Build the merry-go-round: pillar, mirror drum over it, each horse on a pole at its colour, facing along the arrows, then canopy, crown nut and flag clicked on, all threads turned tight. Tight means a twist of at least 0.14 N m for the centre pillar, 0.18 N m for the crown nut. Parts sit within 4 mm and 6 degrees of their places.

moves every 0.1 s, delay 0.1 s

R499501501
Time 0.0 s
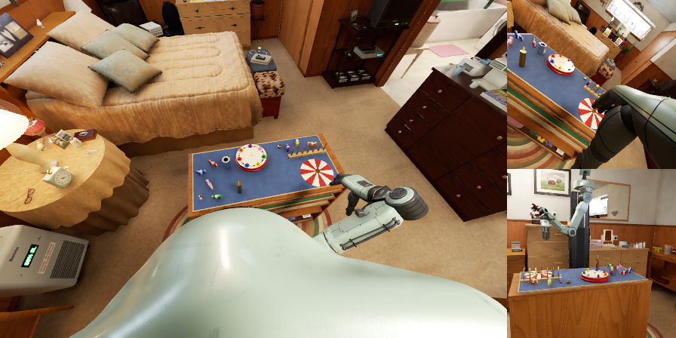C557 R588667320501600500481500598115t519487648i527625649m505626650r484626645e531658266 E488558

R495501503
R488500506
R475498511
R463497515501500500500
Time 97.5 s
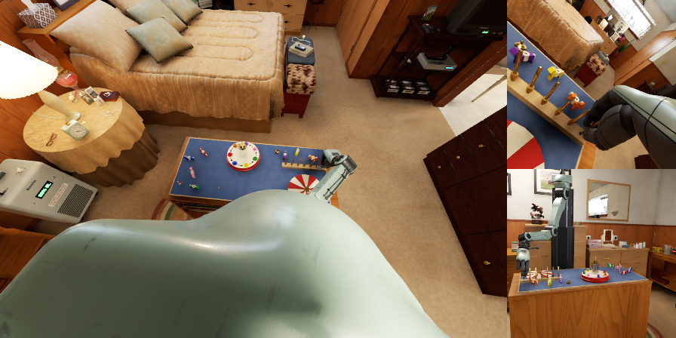C562 R603715374513599503511495599001t520547648i531568650m508565649r487550569e538653284 E521562

R499473505t500507498i499495499
R492476515500500501500t501509497i499495498m500497499
R484479526i499494498
R475483534m500496498
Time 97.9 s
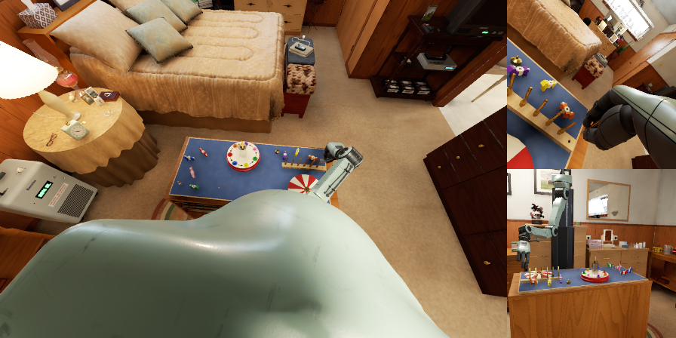C562 R601702377513599504511495599001t520547648i531567650m508566649r487551568e537653286 E521562

R468487540t500506498i499496498m500498499
R463491540
R461493538501500501500
R458494535
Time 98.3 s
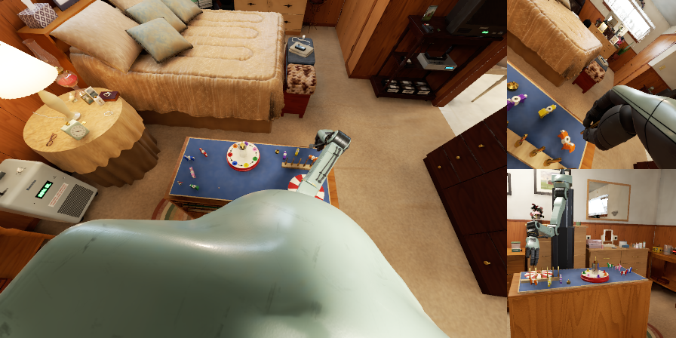C562 R588695392512599503511496599001t520547648i531568650m508566650r487551568e534650293 E521562

R456496533
R454497531
R453498528501499500500t500507498i499495499m500497499
R452499525501499501500
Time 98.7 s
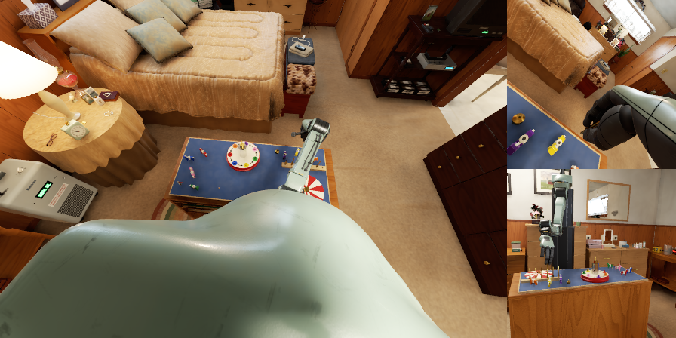C562 R568692406512599504511495599001t520547648i531568650m508566650r487551568e527649300 E521562

R451500523t500508498
R449501520i499494498m500496498
R448501518t501509497
R447502515501500501500
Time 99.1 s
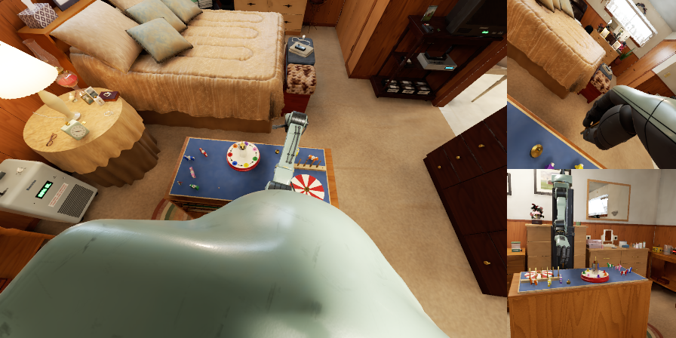C562 R546691416511599505511494599001t520547649i531567650m508566650r487551568e518648304 E521562

R447502513
R447503509501499500500
R447503507
R446505504
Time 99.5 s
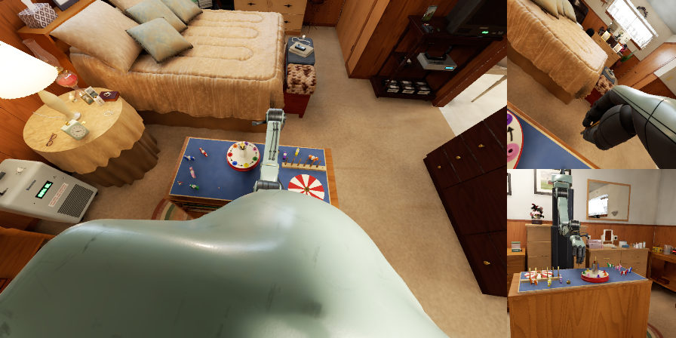C562 R522691421511599506510493599000t520547648i531567650m508565650r487551568e509649306 E521562

R445505501500500501500
R445506498
R446506495501499501500
R448509491
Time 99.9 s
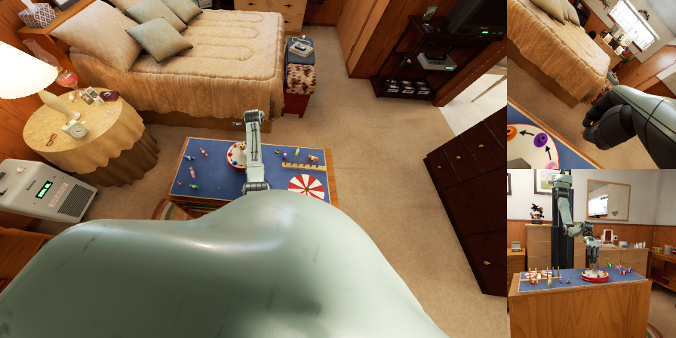C562 R498692421510599506510493599000t520547648i531567650m508565650r487551568e499649305 E521562

R450511488
R455514486500500501500
R462516487
R475518491
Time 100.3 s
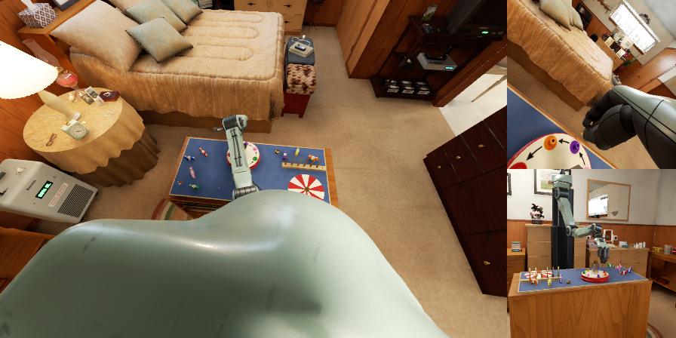C562 R476696416510599508510492599000t520547648i531567650m508565650r487551568e491652300 E521562

R488515496
R496510500
hold
hold
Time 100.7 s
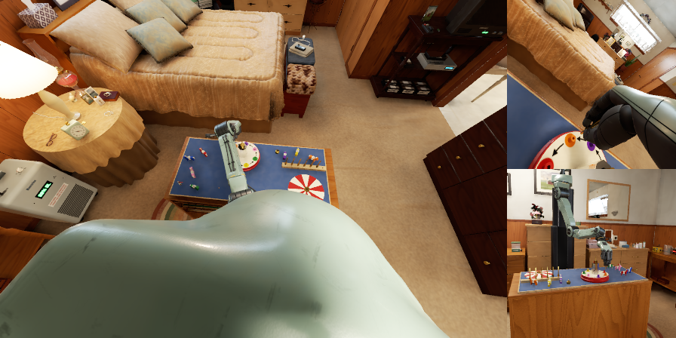C562 R469701412509599507510492599000t520547648i531567650m508565650r487551568e489653298 E521562

hold
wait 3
R501507501498500501500
R501513500497500502500
R501514500
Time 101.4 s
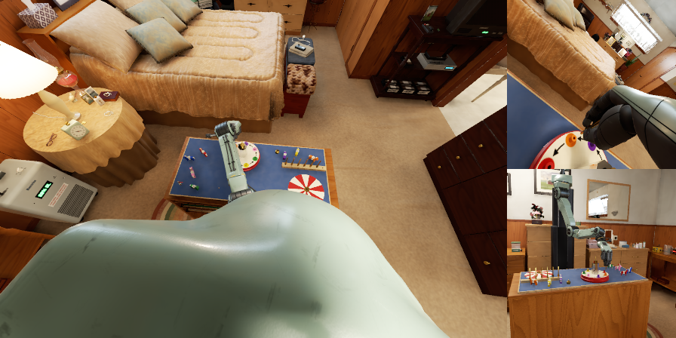C562 R469702412508599506510493599000t520547648i531567650m508565650r487551568e489652299 E521562

R500512501
R500508502
R500504502
hold
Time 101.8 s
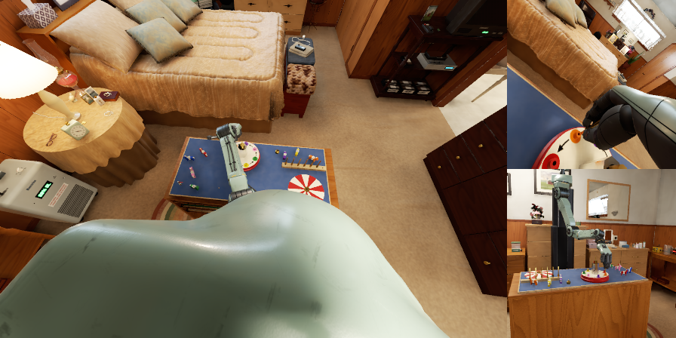C562 R469707412507600505510494599000t520547648i531567650m508565650r487551568e489652299 E521562

hold
hold
R499505501
R499507501i498493498m499497499
R499507502
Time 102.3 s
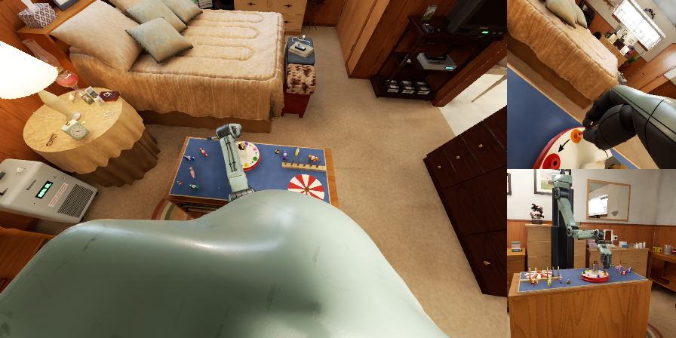C562 R468707412507600505510494599000t520547648i531567650m508565650r487551568e489652299 E521562

R500505503
R501504503t501505498i499495498m500498499
R501504503
R501505502
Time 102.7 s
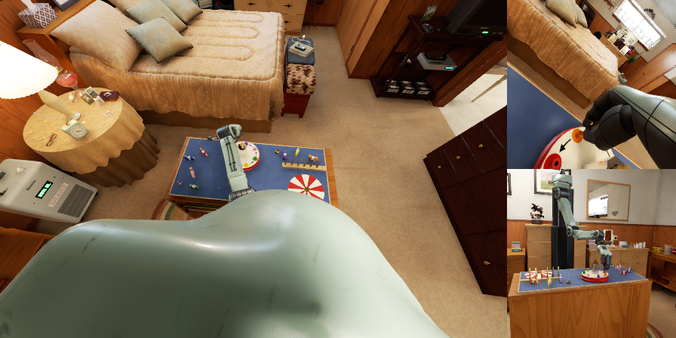C562 R469709412507600505510494599000t520546648i531566650m508565650r487551568e489652299 E521562

R500506501t501507498
R500506501
hold
hold
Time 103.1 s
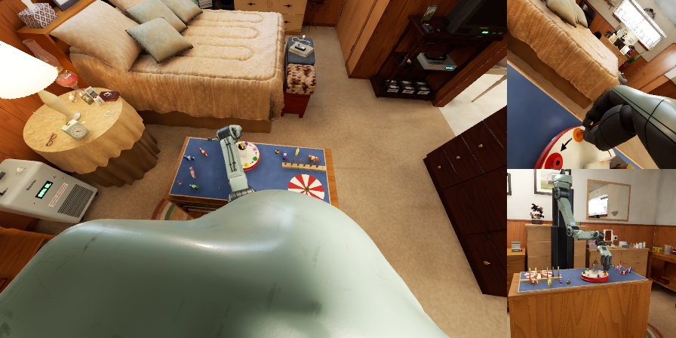C562 R469710412507600505510494599000t520546648i531566650m508565650r487551568e489652299 E521562

hold
R500504502
R500507502
R500508502
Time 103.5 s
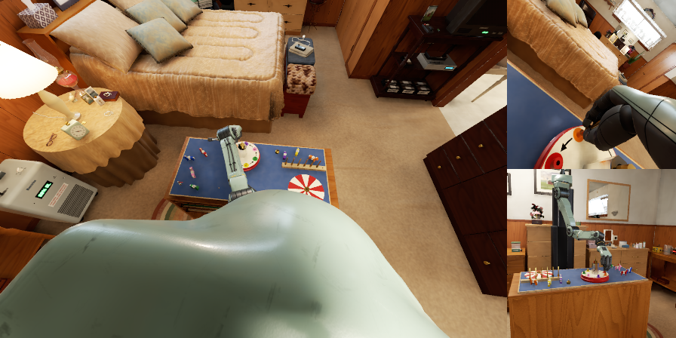C562 R469711412507600505510494599000t520546648i531566650m508565650r487551568e489652299 E521562

R500507502t501505499i499497499m500499500
Rt500502500i500499500
R500503501t500499500i500501500m500501500
hold
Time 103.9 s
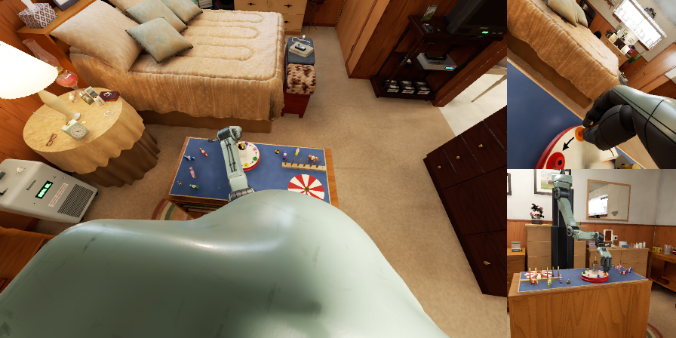C562 R469712412507600505510494599001t520546649i532567650m508566650r487551568e489652299 E521562

R501503502i500501500m500501500
Rt500499500i500501500m500501500
R500502502t500497500i500503500m500504500
Rt500493500i500507500m500509500r500499503
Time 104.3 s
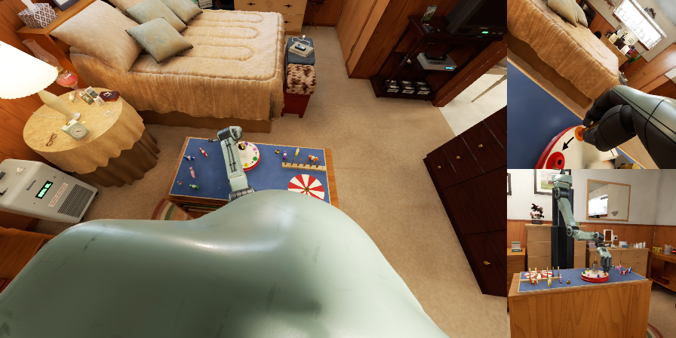C562 R469713412507600505510494599004t519544648i532569650m508567650r487551568e489652299 E521562

Rt500493500i499508500m500510500r500499506
Ri499505500m500506500r500499506
Rr500499507
Rt500499500m500499500r500499506
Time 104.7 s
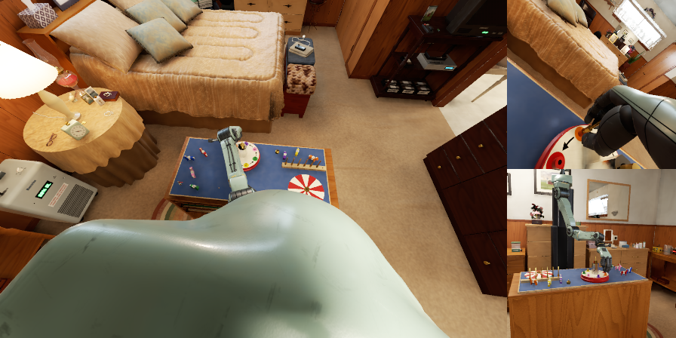C562 R469712412507600505510494599020t519537648i531576650m508577650r487550574e489652299 E521562

Rr500499504
Rr500499502
hold
hold
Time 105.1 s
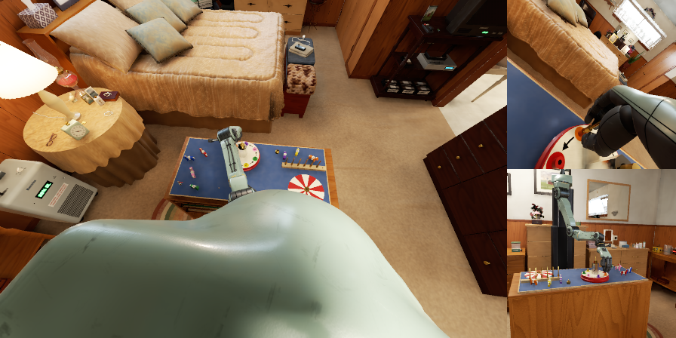C562 R469712412507600505510494599020t519537648i531576650m508576650r487548579e489652299 E521562

hold
R500495502
R500486502
R500476502
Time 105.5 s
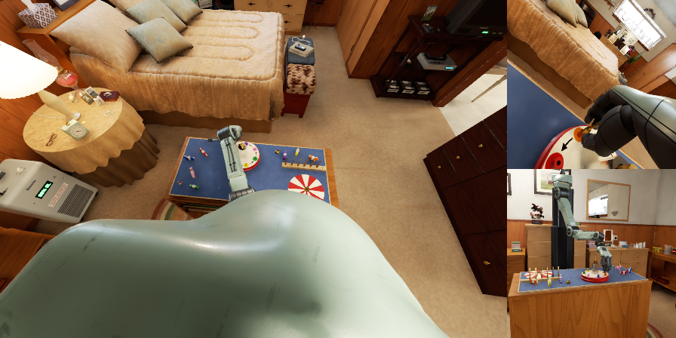C562 R469710412507600505510494599020t519537648i531576650m508576650r487548580e489652299 E521562

R500468502
R501468502
R503473501t500501500i500498500m500499500
R512479501499498499500t500502500
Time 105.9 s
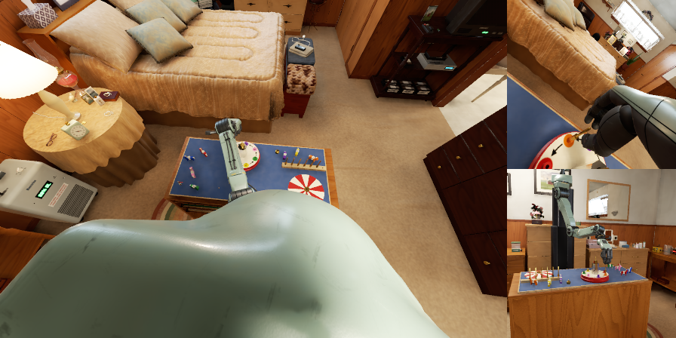C562 R469696412507600505510494599020t519537648i531576650m508576650r487548580e489652299 E521562

R524482501499496499500t501506499i500496499m500497499r500500497
R537486499499494500500t500499500i500499500m501500500r500500501
R548489497499493500500t500499500r500500501
R552493496500492500500m500501501
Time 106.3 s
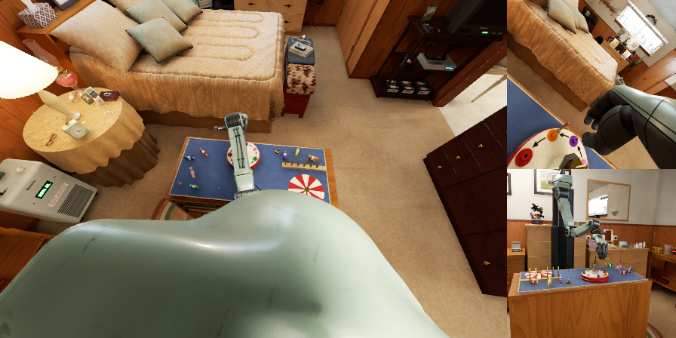C562 R481688411508600505503495600015t520539648i531574650m508574649r487548579e494653299 E521562

R553496495500492499500
R553497494500493499500
R552499493499493499500
R552500492499492499500
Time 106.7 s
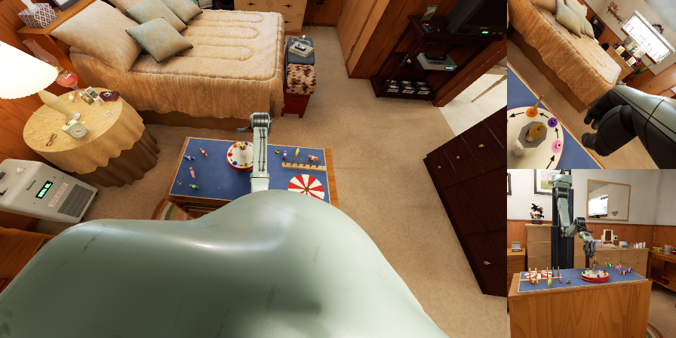C562 R505685408508599506491494599017t520538648i531574650m508575650r487548580e504655295 E521562

R553501491500492499500
R553502489500493500500
R552502488499493500500
R552503488499493499500
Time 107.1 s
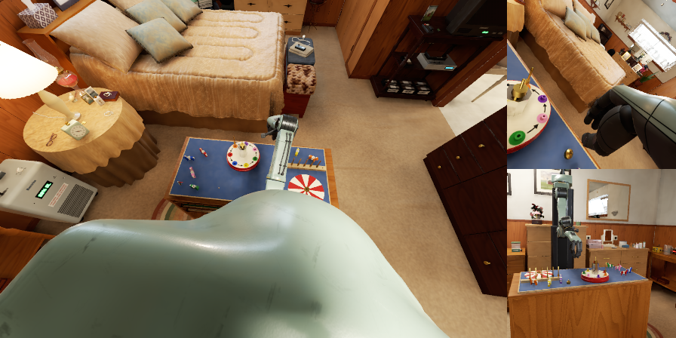C562 R528685402508599507479495598017t520538648i531574650m508575650r487548580e513655293 E521562

R552504487500493499500
R551505485500493499500
R551505485500493499500
R551507484499493499500
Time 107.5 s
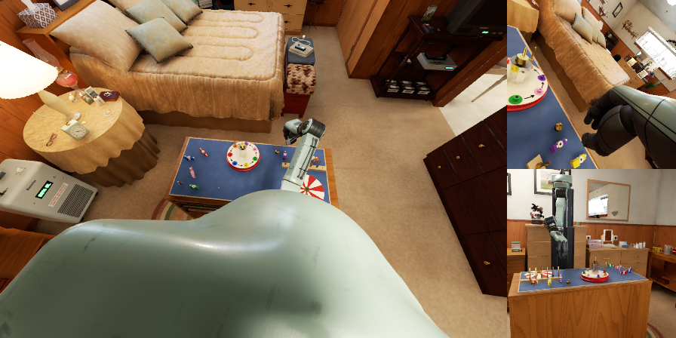C562 R550686395508599508468495595017t520538648i531574650m508575650r487548580e523654292 E521562

R551508482499493499500
R549510481500493499500
R549510481500493499500
R548513480499492500500
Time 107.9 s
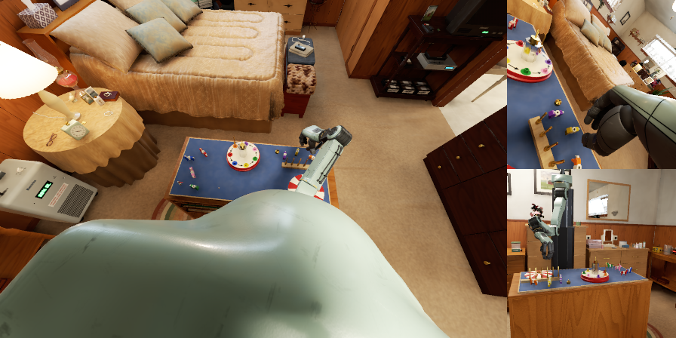C562 R572689386508599509458495591017t520538648i531574650m508575650r487548580e533651292 E521562

R546516480500493500500
R540521482500494499500
R532523485500495499500
R520520492500497499500
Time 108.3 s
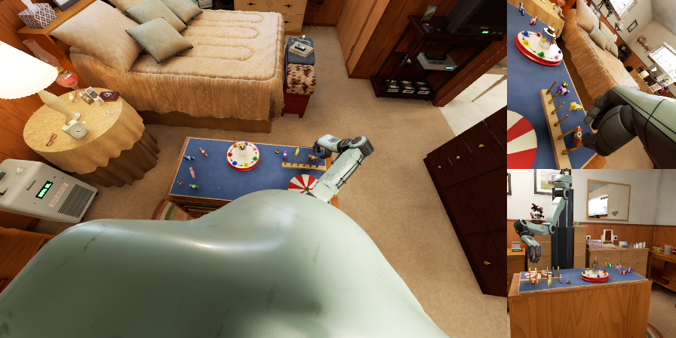C562 R590695377508599510449495586017t520538648i531574650m508575650r487548580e544647292 E521562

R510517497
R504510501
hold
R501503502
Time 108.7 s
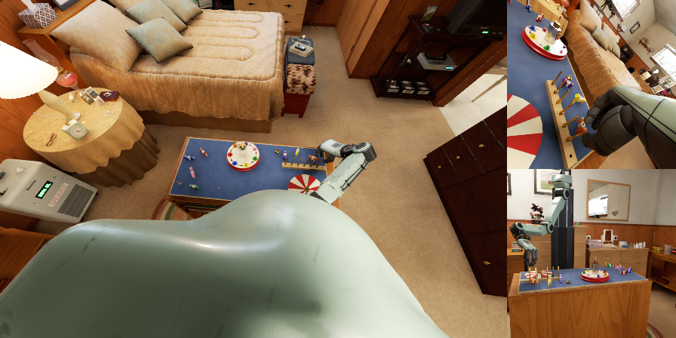C562 R594701375508599510447495585017t520538648i531574650m508575650r487548580e548645291 E521562

hold
hold
R501502502
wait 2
R502508502499497500500
R502516502499495500500
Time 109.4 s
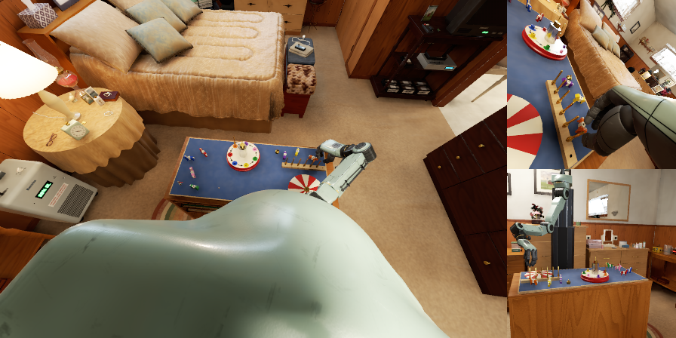C562 R594701375508599510447496585017t520538648i531574650m508575650r487548580e548645291 E521562

R502527503500496500500
R502536503
R502537502
R502534502
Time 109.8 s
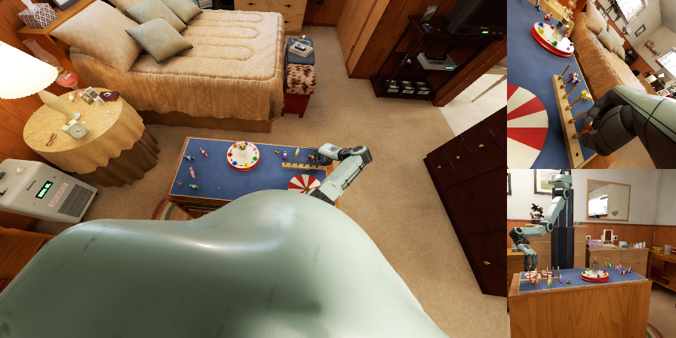C562 R594711375508599510443496582017t520538648i531574650m508575650r487548580e550642293 E521562

R503525503
R503516503
R502510503
hold
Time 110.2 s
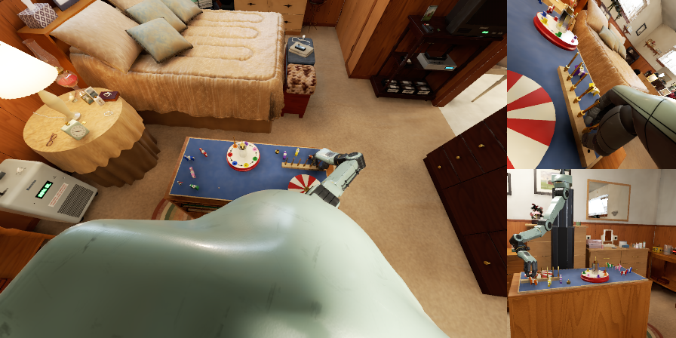C562 R594721375508599510443496582017t520538648i531574650m508575650r487548580e553640295 E521562

hold
Ri500498500m500497500
Rt500504501i500495500m500494500
Ri500494500
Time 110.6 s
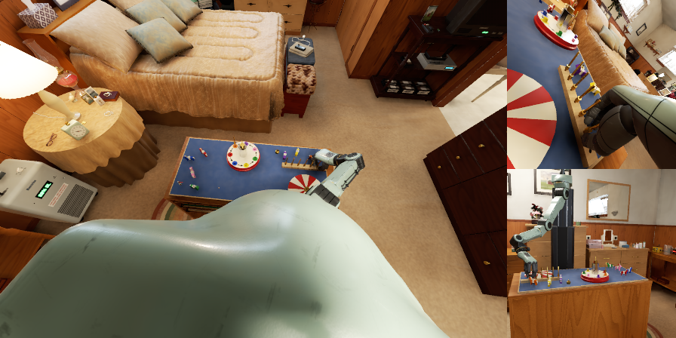C562 R594721375508599510443496582015t520538648i531573650m508573650r487548580e553640296 E521562

Rt500505500i500494500m500494500
Rt500506500i500494500m500494500
Rt500506500i500494500m500494500
Rt500502499i500498499m500499499
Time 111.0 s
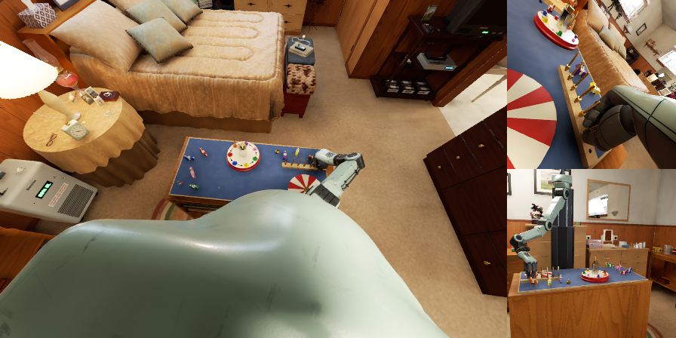C562 R594721375508599510443496582003t520543649i531566651m508566651r487548580e553640296 E521562

Rt500506497i499498498m500498497r500500498
Rt501510496i499496498m500496497r500500496
hold
Rt500506499i499497499m500497499r500500496
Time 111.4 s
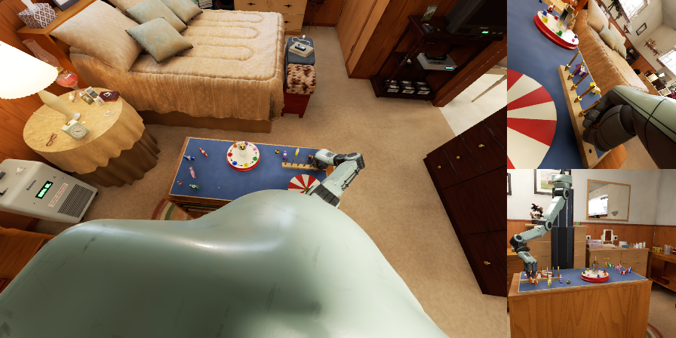C562 R594721375508599510443496582001t520545648i531566650m508566650r487548577e553640296 E521562

Rt500505498r500500497
Rr500500497
Rr500501497
hold
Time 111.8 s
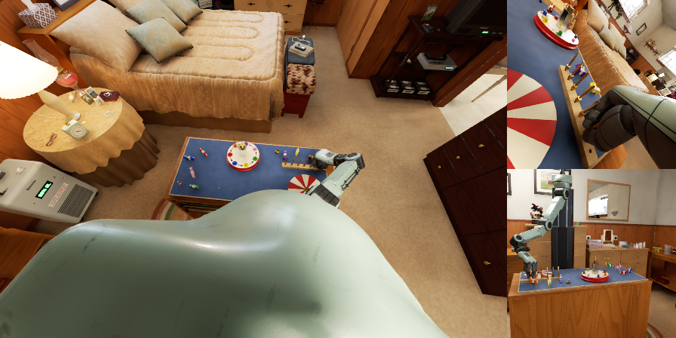C562 R594721375508599510443496582002t520545648i531565650m508566650r487548573e553640296 E521562

R503502502r500501497
R502496502
R502489503r500501498
R501479502
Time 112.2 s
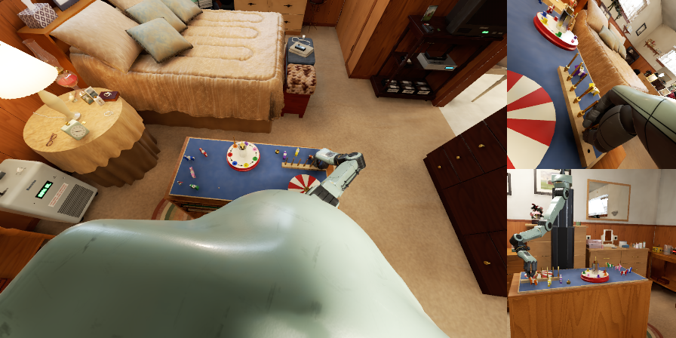C562 R594719375508599510443496582002t520545648i531565650m508566650r487550570e552640295 E521562

R501472502r499502499
R501469502
R501470502t501507498i499496498m499496498r500501499
R500477505t501508498
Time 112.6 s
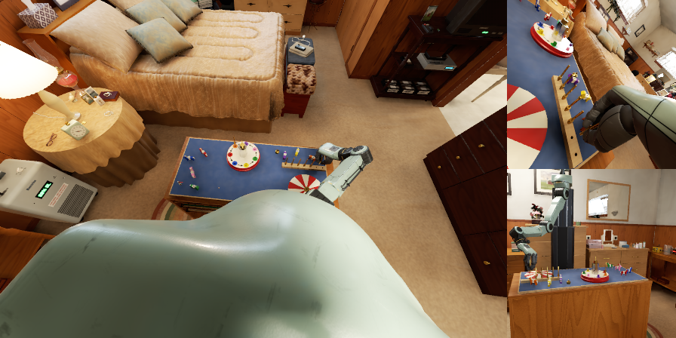C562 R594706375508599511443496582002t520545648i531565650m508566650r486552568e550643293 E521562

R496485508500501501500t501509498
R487491516500503501500i499496499m500496498
R477494524500504501500
R467496531500505501500
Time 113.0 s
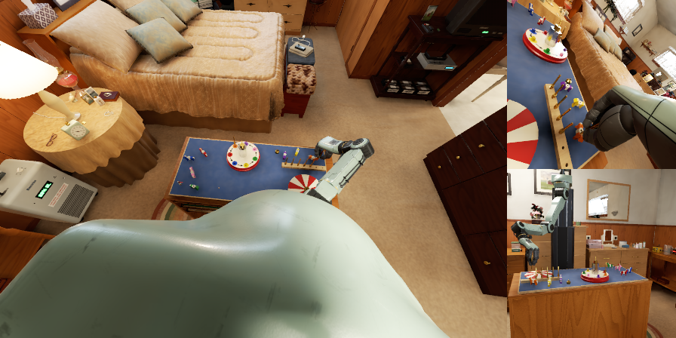C562 R590698380508599510445496584001t520545648i531566650m508565649r486552568e547644293 E521562

R461497534500505501500t500505499i499497499m500497499
R458498534500503501500
R456499533500502501500t500505498
R454500530t500506498
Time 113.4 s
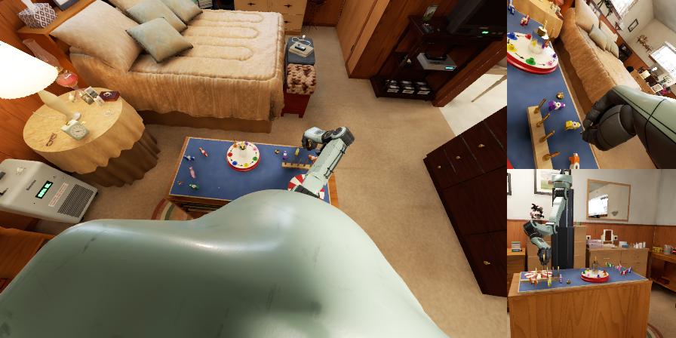C562 R572696393507599509450495587001t520545649i530566650m508565650r486552568e539646298 E521562

R453501528
R452502526501499501500
R451502524501498501500
R450502522501498501500
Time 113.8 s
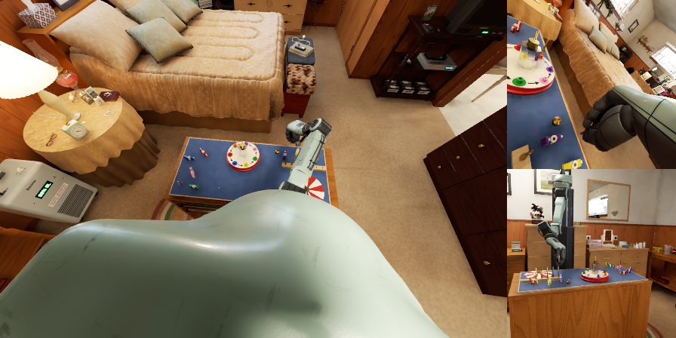C562 R551696405506599510450495587001t520545648i530566650m508565650r486552568e530647302 E521562

R449502520501498501500
R448503518500498501500
R448504515500497501500
R448504513501497501500
